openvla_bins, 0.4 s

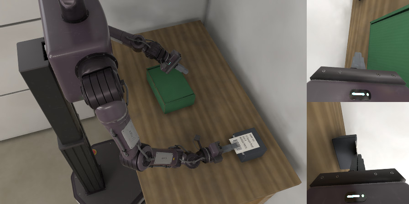R 360 198 1271, 95 -25 17, 0 -57 -82, 0. L 163 -157 1448, 81 43 40, -59 63 50, 0. Base. Camera 1235, 0 -57 -82

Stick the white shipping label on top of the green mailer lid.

128 128 128 128 128 128 1 128 128 128 128 128 128 0 128 128 128
